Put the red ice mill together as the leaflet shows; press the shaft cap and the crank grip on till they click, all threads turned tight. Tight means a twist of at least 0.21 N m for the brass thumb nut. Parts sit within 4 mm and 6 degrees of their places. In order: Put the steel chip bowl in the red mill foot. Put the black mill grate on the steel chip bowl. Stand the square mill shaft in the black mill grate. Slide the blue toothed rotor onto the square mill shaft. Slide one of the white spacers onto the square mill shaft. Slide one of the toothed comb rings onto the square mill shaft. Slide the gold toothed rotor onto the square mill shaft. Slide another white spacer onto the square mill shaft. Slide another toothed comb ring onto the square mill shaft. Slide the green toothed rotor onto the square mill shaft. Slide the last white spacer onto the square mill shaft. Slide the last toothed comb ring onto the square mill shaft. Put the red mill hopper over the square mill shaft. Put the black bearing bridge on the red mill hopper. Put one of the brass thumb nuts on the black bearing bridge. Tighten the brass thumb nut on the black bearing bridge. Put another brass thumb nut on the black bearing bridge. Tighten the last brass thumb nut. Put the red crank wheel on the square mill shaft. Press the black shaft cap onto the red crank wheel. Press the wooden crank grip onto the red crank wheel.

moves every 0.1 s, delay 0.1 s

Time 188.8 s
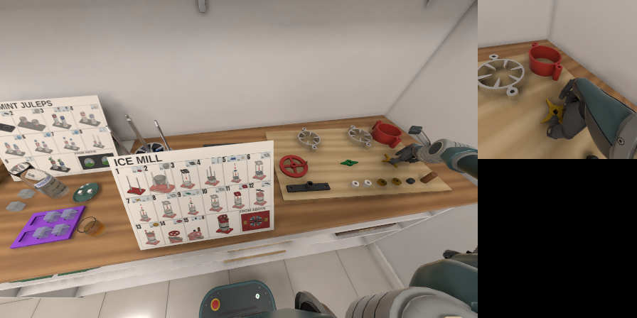C549 R664630368480593530579497561024t516520607i516574608m506543574r490540566l478539560e613557272 E491549

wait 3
R497498498
R496497498
R495497498
hold
hold
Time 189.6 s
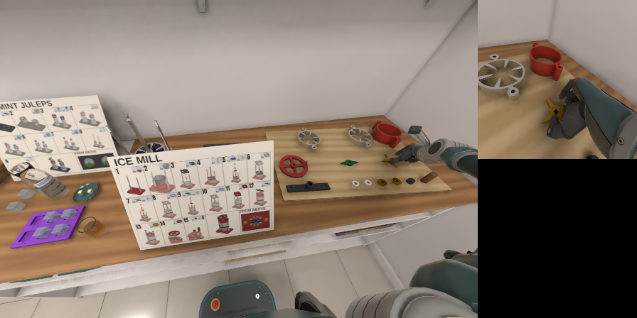C549 R663630368480593530579497561024t516520607i516574608m506543574r490540566l478539560e613557272 E491549

hold
R497504496
R496509495
R496511496
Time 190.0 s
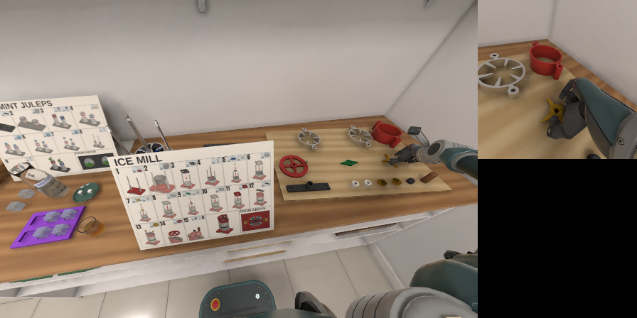C549 R663631368480593530579497561024t516520607i516574608m506543574r490540566l478539560e613557272 E491549

R496509498
R497505498
hold
hold
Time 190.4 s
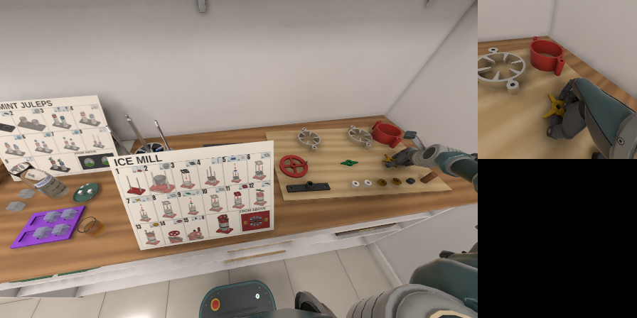C549 R663635368480593530579497561024t517520606i516574608m506543574r490540566l478539560e613558273 E491549

Rt500502500i501497500
Rt500504500i501495500
Ri501495500
Rt500504500i500495500
Rt500503500i500495500
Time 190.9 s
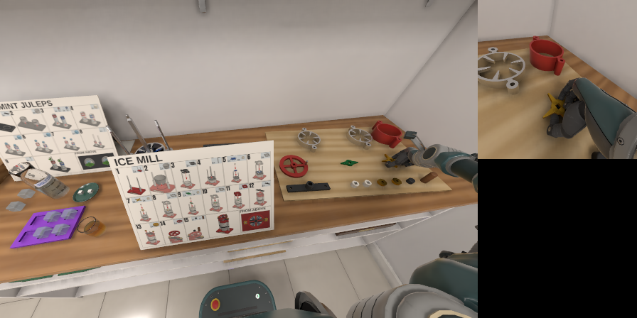C549 R663635368480593530579497561019t517522606i517570608m506543574r490540566l478539560e613558273 E491549

Rt500503500i500500499
Rt499499500i500499499
Rt500501499i501496498m500500498r500500498l501500498
Rt500502499i501494498m500500497r500500497
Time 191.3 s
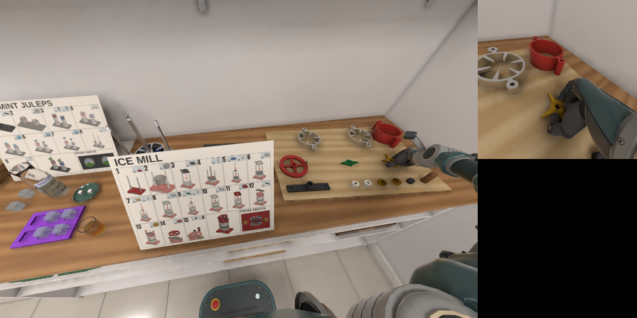C549 R663635368480593530579497561017t517524606i517569608m506543574r490540566l478539560e613558273 E491549

R497499498t500503499m500500497r500500497l501500497
Rt500503499i501496499m500500497r500500497
Rt499501500i500497500m500500497r500500497l500500497
R498500499t499502500m500500497r500500497
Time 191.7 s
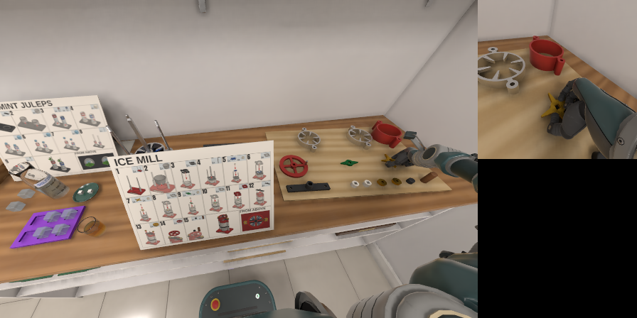C549 R663635368480593530579497561016t518525606i517567607m506543571r490540563l479539557e613558273 E491549

Rt499502499i500496499m500500497r500501498l500501498
Ri501495498m500500497r500501498l500501498
Rt499503499m500500497
Rr500501498l500501498
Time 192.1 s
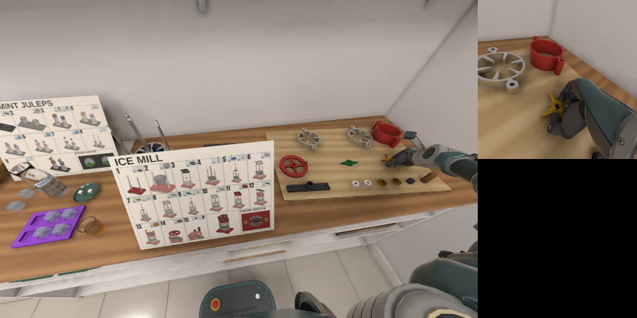C549 R663635368480593530579497561015t518525606i517567608m506544566r490541559l479540553e613558273 E491549

R497498498m500501498
R497494498r499501498
R498487498
R498481498501500499500t500502499i501496499r499501499
R497477498t500500499i500497499m500500501r500501501l500500501
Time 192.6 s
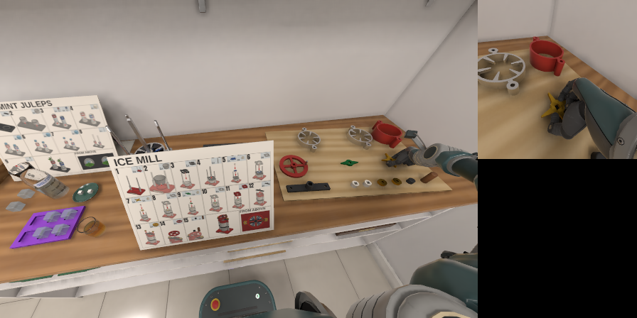C549 R663633367480593530579497561016t517525607i517567608m506545564r490542557l478541552e613557272 E491549

R498479498m500500502r500500502
R497486499t500501499m500500503l501499502
R498494498t500502499i501496499m500500502
Rt500503499m501500500l501500500
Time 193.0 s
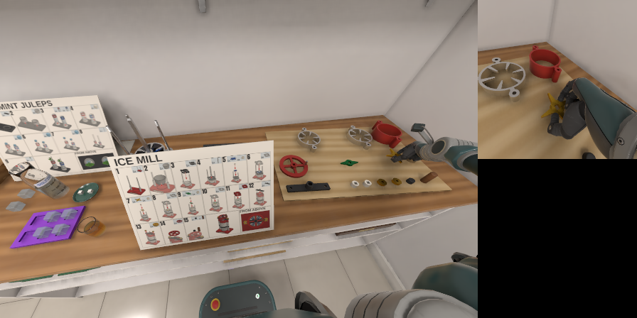C549 R663627368481593530579497561016t517524607i517567608m506544566r490542559l478541553e614556269 E491549

Ri501495498m500500498r500500499l500501499
Rt500503498r500501498l500501498
Rm500500498r500501498
Rm500500498r500501498
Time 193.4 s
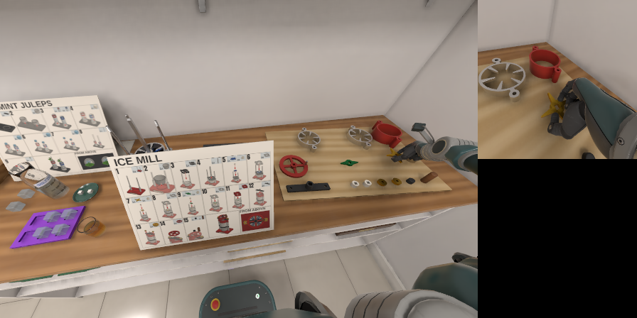C549 R663626368481593530579497561016t517525607i517567608m506544565r490542558l478541553e614555269 E491549

Rl500501499
R497496498
R497487498
R496476498500499500500
R489463499500496500500
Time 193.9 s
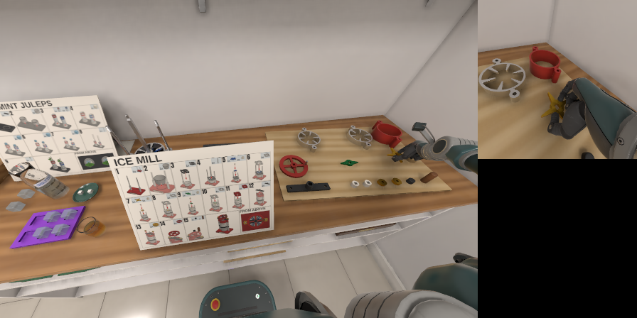C549 R663625367481593530579497561015t517525607i517567608m506544563r490543556l478542551e615555268 E491549

R479456501500493500500
R467460503500487500500
R458471505500483500500
R453478505500481500500
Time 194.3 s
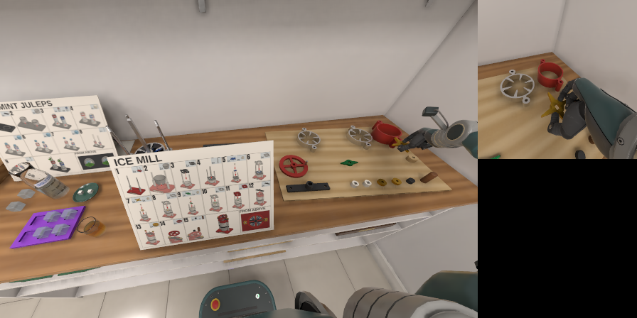C549 R655610369478593528573496568015t517525607i517567608m506544563r490543556l478542551e617553262 E491549

R452480505500480500500
R453480503500480500500
R453481501500480500500
R453481499499480500500
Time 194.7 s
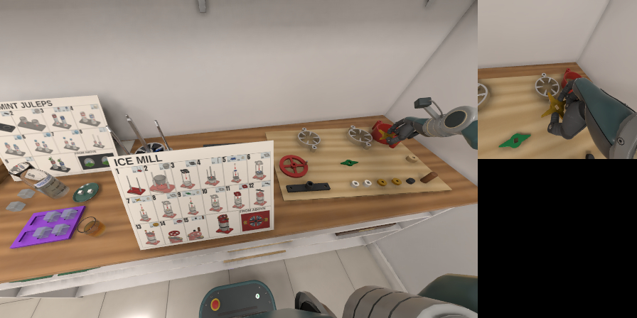C549 R637602370472594521552496586015t517525607i517567608m506544563r490543556l478542551e617553259 E491549

R453481498499480500500
R454481497500480501500
R454481496500480501500
R455481494500480501500
